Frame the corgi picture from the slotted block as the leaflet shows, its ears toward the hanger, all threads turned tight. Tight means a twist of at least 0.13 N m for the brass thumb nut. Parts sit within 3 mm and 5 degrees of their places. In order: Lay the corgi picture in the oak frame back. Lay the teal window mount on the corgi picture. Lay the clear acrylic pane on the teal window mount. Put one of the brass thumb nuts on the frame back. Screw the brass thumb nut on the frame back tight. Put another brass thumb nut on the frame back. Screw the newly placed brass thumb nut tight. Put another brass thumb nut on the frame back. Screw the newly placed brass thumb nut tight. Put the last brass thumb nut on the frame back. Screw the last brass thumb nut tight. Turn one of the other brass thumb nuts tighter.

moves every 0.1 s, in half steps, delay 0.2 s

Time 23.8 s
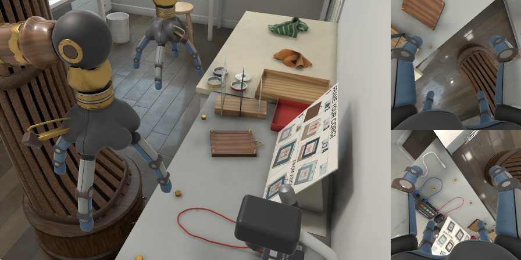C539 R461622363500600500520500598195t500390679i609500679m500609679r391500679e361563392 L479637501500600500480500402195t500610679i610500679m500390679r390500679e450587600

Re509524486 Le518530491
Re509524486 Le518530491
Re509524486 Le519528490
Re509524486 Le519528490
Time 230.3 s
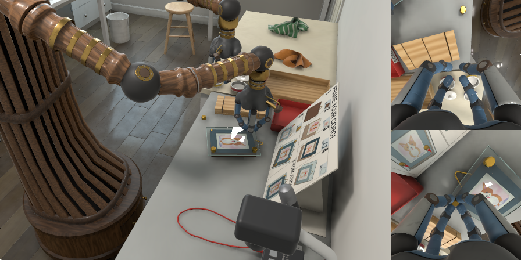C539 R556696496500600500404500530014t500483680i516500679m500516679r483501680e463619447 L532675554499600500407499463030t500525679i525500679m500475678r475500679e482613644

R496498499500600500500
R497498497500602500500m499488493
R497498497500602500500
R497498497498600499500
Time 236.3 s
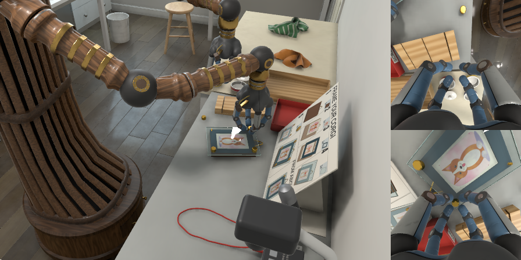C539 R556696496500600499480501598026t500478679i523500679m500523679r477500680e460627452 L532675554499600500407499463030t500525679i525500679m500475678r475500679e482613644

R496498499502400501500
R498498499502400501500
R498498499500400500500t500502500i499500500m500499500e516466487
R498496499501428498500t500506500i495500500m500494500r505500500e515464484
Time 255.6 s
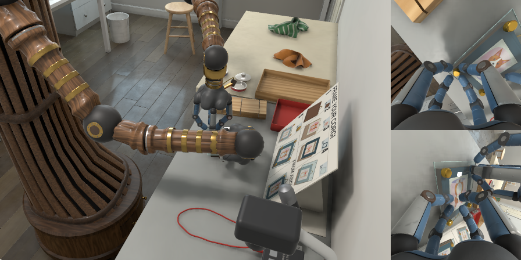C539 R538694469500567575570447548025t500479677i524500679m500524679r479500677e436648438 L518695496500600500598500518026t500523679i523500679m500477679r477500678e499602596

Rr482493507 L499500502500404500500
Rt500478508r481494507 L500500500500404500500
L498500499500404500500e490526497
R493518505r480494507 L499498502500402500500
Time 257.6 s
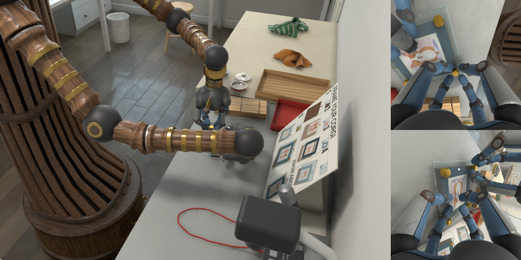C539 R538693469500567575570447548028t500476679i524500679m500524679r477499679e436648438 L519695496500600500425500434025t500523679i523500679m500478679r477500679e482635593

R493518505 L500500500500432500500t500495500i495500500m500505500r506500500
L499502502501476498500t500495500m500505500r506500499
Rt500484506r479496507 Lt500495500i495500500m500506500r507500499
L499498502500504500500t500499500i495500500m500506500r506500500
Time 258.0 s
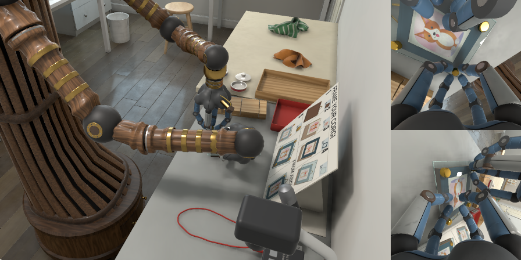C539 R538693469500567575570447548028t500476679i524500679m500524679r476500679e435648438 L519695496500600500476500403019t500519679i521500679m500480679r480500680e477641591

L500498500500512500500i499500500m500506500r505500500
Rr479496507 L500500500500524500500t500496498i496500497m500505497r504500497e512486504
Rt500485506 L500500500500552500500t500492496i491500495m500508494r508500494
Rr479497507 L500500500500584500500t500490495i487501493m500513491r512500492e526468513
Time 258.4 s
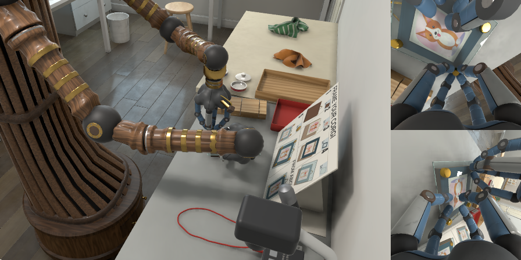C539 R538693469500567574570447548028t500476679i524500679m500524679r476500679e435648438 L518695496500600500470500405015t500518680i519500680m500484681r484500680e478639591

Rt500485505 L499500502500600500500m501513492
L499498502500602500500r511499494e528462513
Rt500486505 L500498500500602500500
L500498500499602502500i489502494e526462509
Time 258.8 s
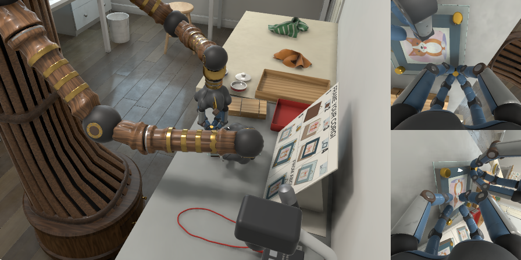C539 R538694469500567574570447548028t500477678i524500679m500524679r476500679e435648438 L519695496501600500419501441013t500516679i517499679m499484679r485500678e484632594

L499498502499600502500
L499498502500600500500e523462503
Rt500487505 L497498500502600501500
L497498500502600501500e521462499
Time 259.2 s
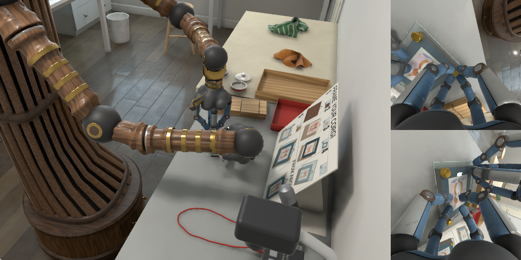C539 R538694469500567574570447548028t500476678i524500679m500524679r476500679e435648438 L519695496501600500401501513013t500516679i517499679m499484679r485500678e489624597

Rr479496506 L497498500502602501500
L499498502500602500500e518466500
Rt500488505 L499498502499600502500
L497498500500598503500e515468497
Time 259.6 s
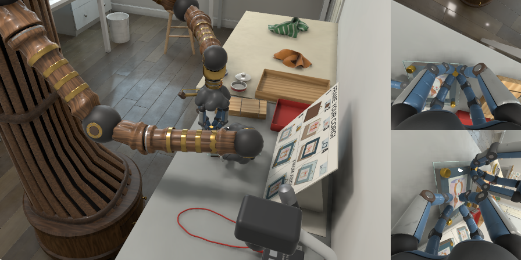C539 R538694469500567574570447548028t500477678i524500679m500524679r476500679e435648438 L519695496501600500431500572013t500516678i517499678m499484679r485500679e492618597

Rr479495507 L497498500502596501500
L497498500500596500500e514468496
L496498502500596500500t500493496m503513492r512499493
L497498503500596500500
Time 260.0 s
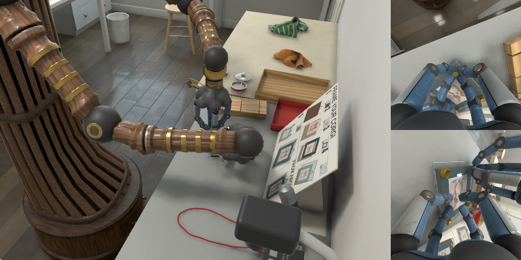C539 R538694469500567574570447548028t500477678i524500679m500524679r476501679e435648438 L519695496500600500498500600013t500516679i517499678m499484679r485500679e496611597

L497498503502596501500e509474495
Rt500488505 L497498503502596501500
Rr479494507 L497498503500596500500e509474495
L497496503500596500500
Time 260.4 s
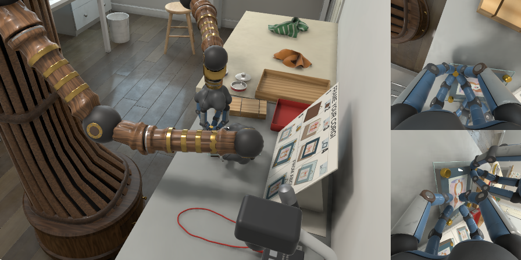C539 R538694469500567574570447548028t500477678i524500679m500524679r476501679e435648438 L519696496501600500566500575013t500516679i517499678m499484679r484500679e498605597

L497496503500596500500
Rt500489505 L499498504500596500500e508474493
L499498504500596500500
L499496504503596500500
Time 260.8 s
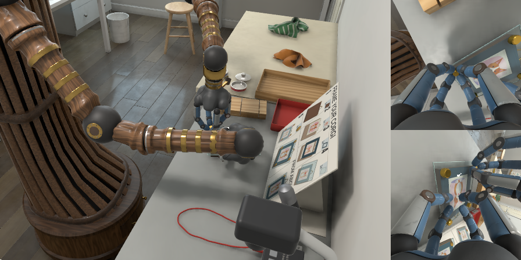C539 R538694469500567574570447548028t500477678i524500679m500524679r476501679e435648438 L519696496500600500600500503013t500517679i517500678m500484678r484500678e500598596

L499496502500596500500i490502495m502512494
Rr479493507 L500498503500596500500e505482494
L500496503500596500500e509466486
L499496502500596500500e514430473
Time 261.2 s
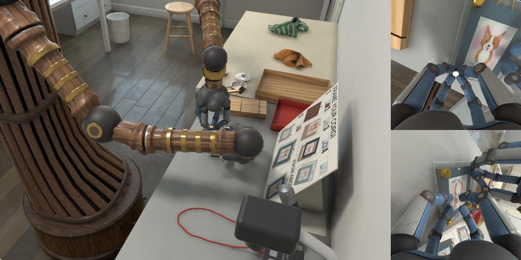C539 R538694469500567574570447548027t500477678i524500679m500524679r476501679e435648438 L518696496500600500577500436013t500517679i517500678m500484678r485500678e502594595

Rt500489505 L500496503500566500500e512432476
Rr479493508 L502496501500528500500
hold
Rr479492507
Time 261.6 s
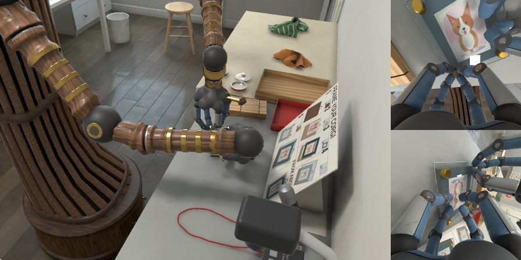C539 R538694469500567574570447548027t500477678i524500679m500524679r476501679e435648438 L518696496501600500531500405013t500517679i517501679m500484679r485500678e504584591

hold
hold
L500498503500498500500t500494497i493500496m501508496r508500496
L500498503500496500500t500499499i498500499m500502499r502500499
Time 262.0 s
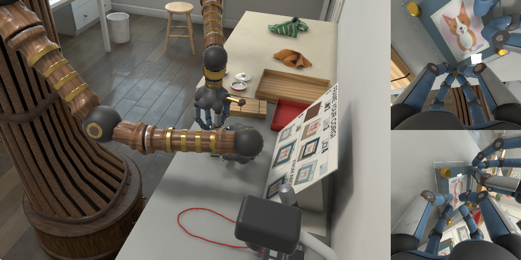C539 R538693469500567574570447548028t500477679i524500679m500524679r476500679e435648438 L518696496500600500529500404013t500517679i517501679m500484679r485500678e504583591

L499496502500488500500t500501500i501500500m500499500r499500500
L500498500500474500500t500501500i501500500m500499500r499500500
Rr479492506 L500498500500444500500t500502500i502500500m500498500r498500500
L499500502500418500500i503500499m500498499r498500499e491548514
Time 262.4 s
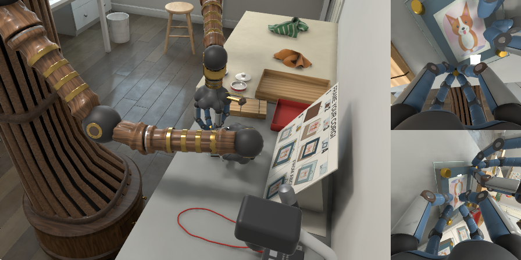C539 R538693469500567574570447548028t500477679i524500679m500524679r476500679e435648438 L518695496500600500539500408016t500518679i519501679m500483679r483500679e504584591

L499500502500406500500t500504500i504500500m500496499r496500499e485576521
Rt500490504 L499502502500402500500i503500500m500496500
L499502502500402500500
L497500500500404500500r498500501e494522501
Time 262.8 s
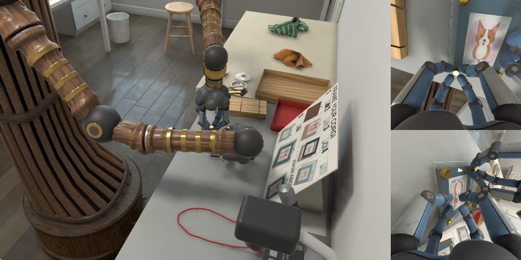C539 R538694469500567574570447548028t500477679i524500679m500524679r476500679e435648438 L519695496500600500588500452023t500522679i522501679m500479678r480500678e501595595

L497500500500404500500i500499500
Rr479491506 L500500500500404500500
L500500503500404500500e493524499
L499500502500404500500
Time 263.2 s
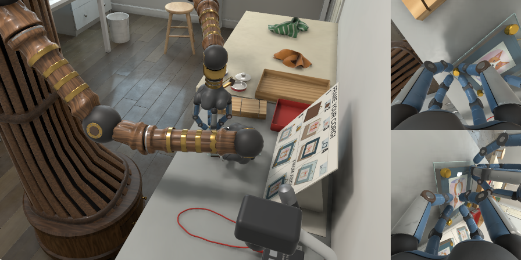C539 R538694469500567574570447548027t500477679i524500679m500524679r476500679e435648438 L519695496500600500597500523025t500523679i523500679m500478679r478500679e500600596

L500500500501404498500e492522501
L498500499500404500500
Rr479491506 L500500500500404500500e491524498
L499500502500404500500
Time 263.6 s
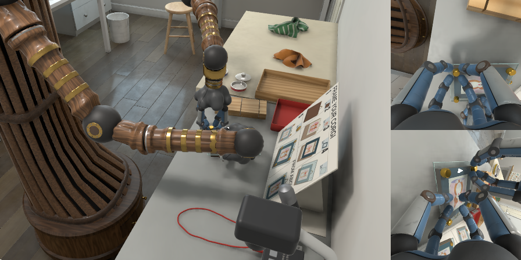C539 R538694469500567574570447548027t500477678i524500679m500524679r476500679e435648438 L518695496500600500557500582025t500523679i523500679m500478679r478500679e498605597

L499500502500404500500
Rt500490504 L499500502500404500500e488528498
Rr479490506 L499500502500404500500
L500500500500404500500e487528497
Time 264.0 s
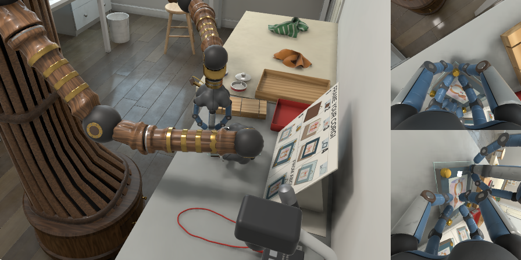C539 R538694469500567574570447548027t500477678i524500679m500524679r476501679e435648438 L518695496500600500496500600025t500523679i523500679m500478679r478500679e496610597

L499502502500402500500
L500500500498400499500e485532496
L500500500498400499500
L499500502500402500500e485530493
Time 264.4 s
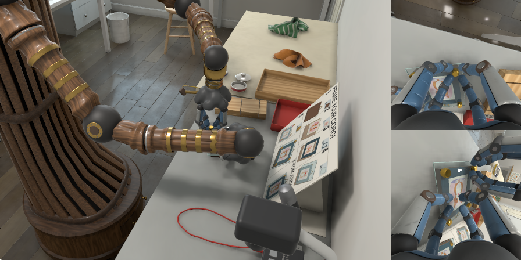C539 R538694469500567574570447548027t500477678i524500679m500524679r476500679e435648438 L518695496500600500429500571025t500523679i523500679m500478679r478500679e493616597

L497500500500406500500e492514494
L500500500500412500500
L500500500500410500500e485526493
L499500502500404500500
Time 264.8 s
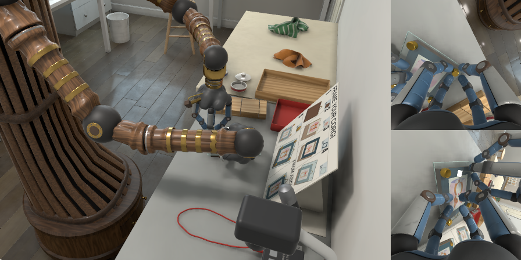C539 R538694469500567574570447548027t500477678i524500679m500524679r476500679e435648438 L519695496500600500400500498025t500523679i523500679m500478679r478500679e490623596

L499498502501402498500e478534490
Rr479489506 L499500502500400500500
L500500500498400499500e476534488
L500502500500400497500
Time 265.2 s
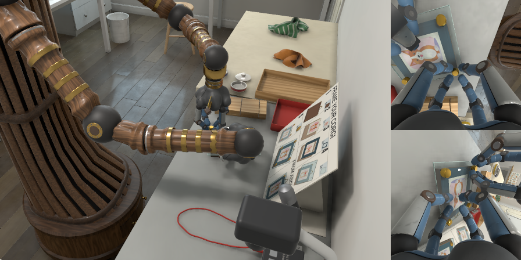C539 R538694469500567574570447548027t500477678i524500679m500524679r476500679e435648438 L518695496500600500428500431025t500523679i523500679m500478679r478500679e485631595

L499500502501418498500t500494500i496500500m500505500r505500500e480524486
L497500500500460500500
Lt500494500i495500500m500505500r505500500
L499500502500504500500t500496500i495500500m500505500r506500500
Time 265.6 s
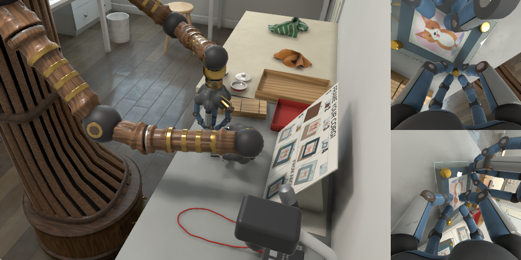C539 R538694469500567574570447548028t500477678i524500679m500524679r476500679e435648438 L519695496500600500475500403020t500520679i521500679m500480679r480500679e481636593

L499500502500510500500t500500499i498500500m500503500r505500500
L499500502501516498500t500500499i500500499m500500499r506500500
L500502500501538498500t500494497i494500497m500506497r505500497
Rr480489507 L500500500500570500500t500491496i489500495m500510495r508500494e522474508
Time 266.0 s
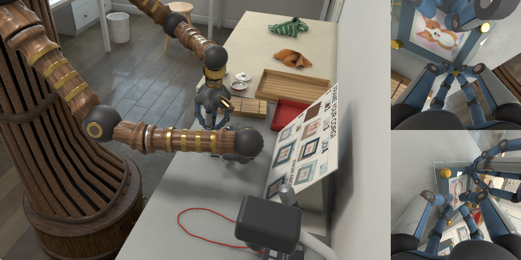C539 R538694469500567574570447548028t500477678i524500679m500524679r476500679e435648438 L518695496501600500470500405016t500518679i519500680m500483680r484500680e481636593

L502500501500592500500t500489496i486501493m500514493r512500492
L502500501500600500500t500491496i486502493e526462509
Rt500490503 L499498502500602503500i487502493m502514492r512499493
L499500502500602503500t500491495m503513493e525460505
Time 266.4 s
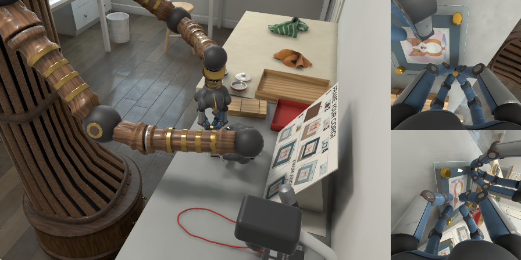C539 R538693469500567574570447548028t500477679i524500679m500524679r476500679e435648438 L518695496501600500419501441012t500515679i517499679m499483679r485500679e486630595

L500500500500600500500
Rt500491504r479489506 L500498500500600500500e522462505
Rt500492504 L500498500500600500500
L500500500502600501500e518464500
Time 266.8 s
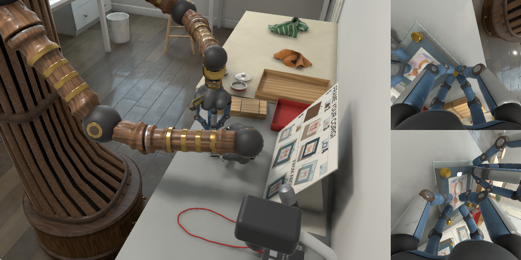C539 R538693469501567574570446548029t500476678i524500679m500524679r477500679e435648438 L519695496501600500401501513012t500515679i517499679m499483679r485500679e491621597

L499498502502600501500
Rt500492504 L497498500500600503500i488503494m504514493r512498493e517466498
L497498500499598502500
Rr479489506 L497500500500596500500
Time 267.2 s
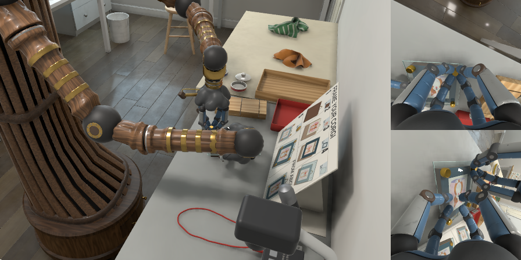C539 R538694469500567574570446548028t500476678i524500679m500524679r477500679e435648438 L519695496501600500430500572012t500515679i517499679m499483679r485500679e494616597

Rt500492504 L497500500500596500500e512470494
R495516503 L497498500502596501500
L497498500502596501500
L497500500500596500500e509474495
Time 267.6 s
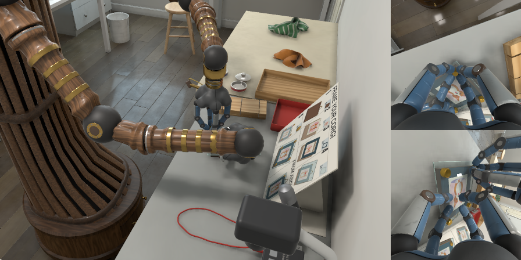C539 R538693469500567574570447548028t500477678i524500679m500524679r476500679e435648438 L519695496501600500505500600012t500515679i517499679m500483680r485499679e497607597

Rt500493504 L496500502500596500500
L496498502500596500500
L496498502502596501500e508476493
Rt500492503 L497500503502596501500
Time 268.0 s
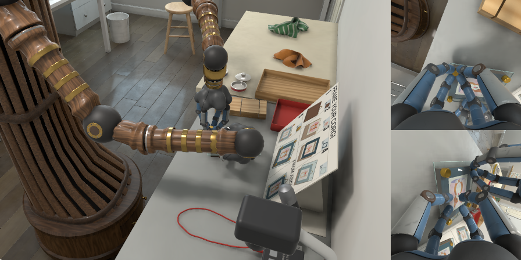C539 R538693469500567574570447548027t500477679i524500679m500524679r476500679e435648438 L519695496501600500571500571012t500516679i517499679m500484680r484500679e499602596

L497498503500596500500e506478492
L497498503500596500500
L497500503500596500500
Rr480490505 L497498503500596500500m504514492e505482494
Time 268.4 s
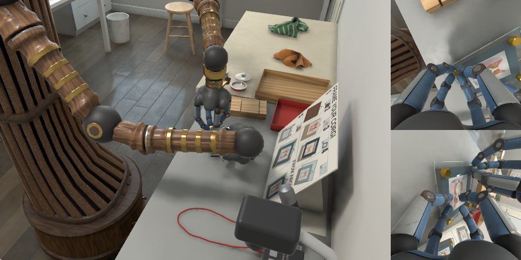C539 R538693469500567575570446548028t500477679i524500679m500524679r476500679e435648438 L519695496500600500600500505012t500516679i517500679m500484679r484500679e501597595

L497498503500596500500
L499498504501596498500e506478489
L499498504500596500500e507468488
L500498503500596500500e508458484
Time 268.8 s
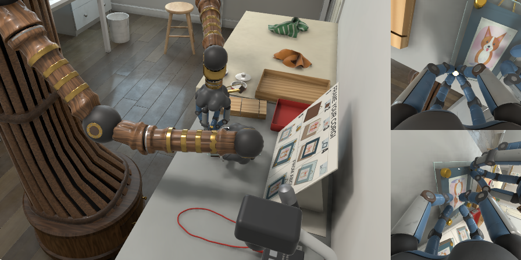C539 R538694469500567575570446548027t500477678i524500679m500524679r476500678e435648438 L518695496500600500583500445012t500516680i517500679m500484679r485500679e502594594

Rr480489506 L500498503500588500500
L500498503500552500500e503484490
L500498503500516500500
R496518505r480489507
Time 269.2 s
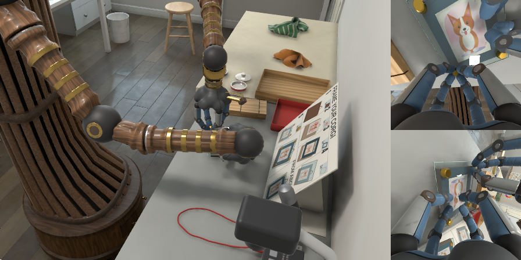C539 R538694469500567574570446548027t500477678i524500679m500524679r476500678e435648438 L518695496500600500530500405012t500516680i517500679m500484679r485500679e503585592

hold
Lt500493497i491500496m502509495r508498496
Rr480489507 Lt500498499i497500499m501503499r502500499
R493518505t500491503 L500498503500496500500t500501500i501500500m500499500r499500500
L500500503500486500500t500501500m500499500r499500500
L499500502500470500500t500501499i502500499m500498499r499500499e496522505
